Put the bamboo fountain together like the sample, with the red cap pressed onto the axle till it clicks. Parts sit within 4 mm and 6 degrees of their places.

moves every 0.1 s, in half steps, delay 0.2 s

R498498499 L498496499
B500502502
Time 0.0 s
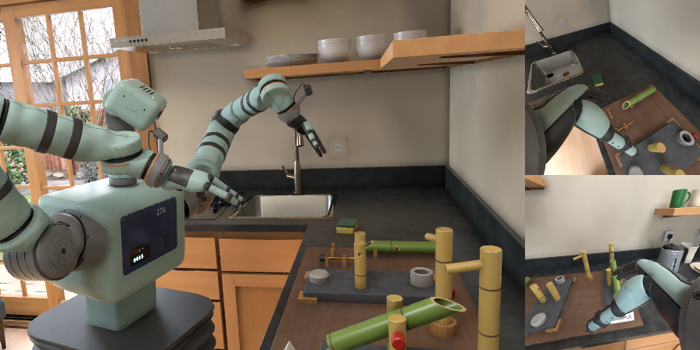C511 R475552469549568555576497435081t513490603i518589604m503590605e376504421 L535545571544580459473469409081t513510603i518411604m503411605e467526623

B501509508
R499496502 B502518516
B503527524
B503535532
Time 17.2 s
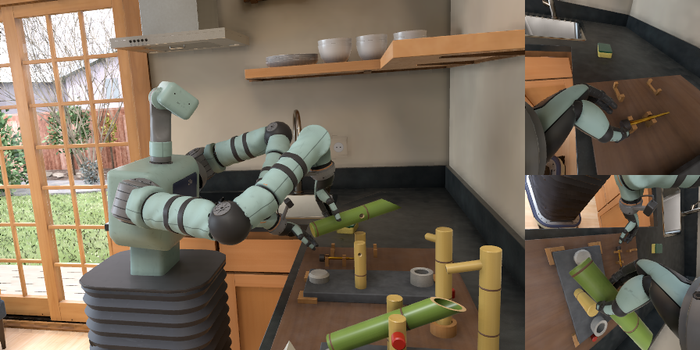C511 R538584530538585463490544589032t513516605i517561605m503562605e476569488 L529619582571562467479475406038t513486605i518435605m504436605e508539623

hold
hold
hold
R499496502t502513498 L497496503
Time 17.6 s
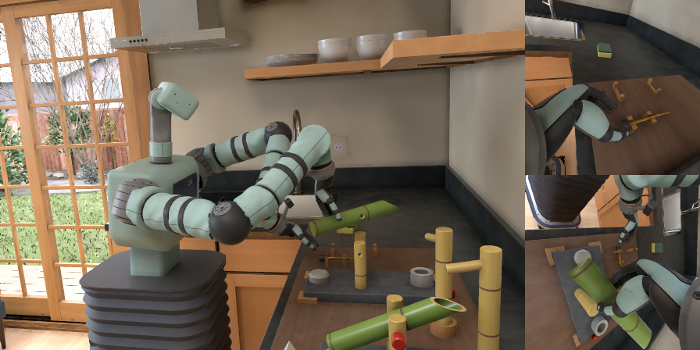C511 R538584530538585462490544589032t511516604i517561605m503562605e476569488 L529619582571562467479475406038t513486605i518435605m504436605e508539623

R499496504 L497494503
hold
hold
hold
L508510500
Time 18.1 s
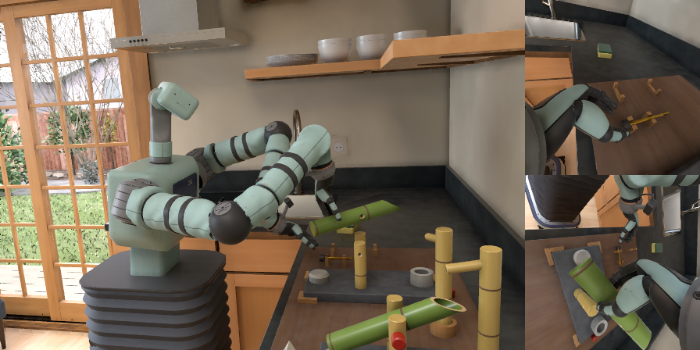C511 R539584530538585462490544589032t512516604i517561605m503562605e476569488 L529618582571562467479475406038t513486605i518435605m504436605e508539623

L517522495498500501500
L519526493
L517526493t500499500i500501500
L513520494t500495500i500503500m500502500
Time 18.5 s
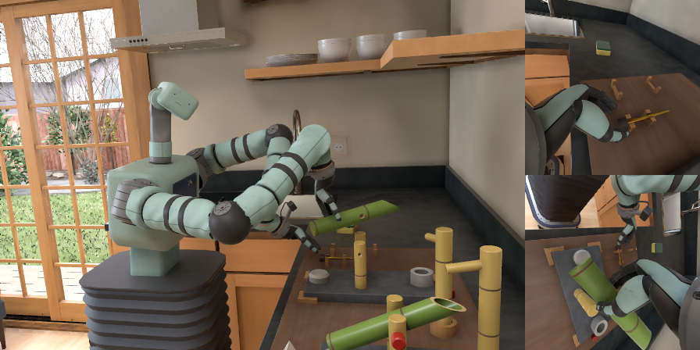C511 R539584530538585463490544589032t512516604i517561605m503562605e476569488 L532623581571562467479474406038t513486605i518435605m504436605e509542623

L507512496t500498500i500502500
L502504499t500495500i500503500
Lt500501500i500500499
Lt500501500i500499500
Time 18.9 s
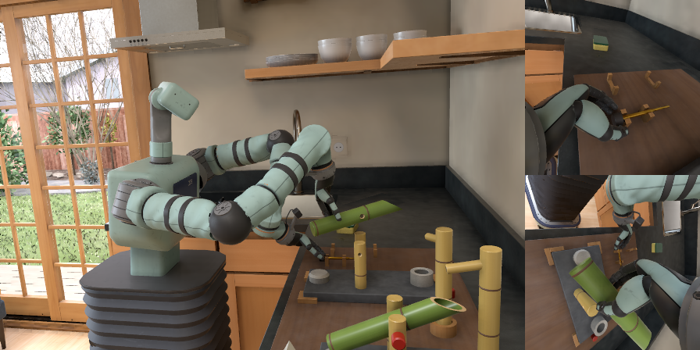C511 R539584530538585463490544589032t512516604i517561605m503562605e476569488 L534626579571562467479474406033t513483605i518438605m504437605e509546622

Lt500498500i500503500m500503500
Lt500495500m500505500
Li500505500m500505500
Lt500495500i500505500m500505500
Lt500495500i500505500m500505500
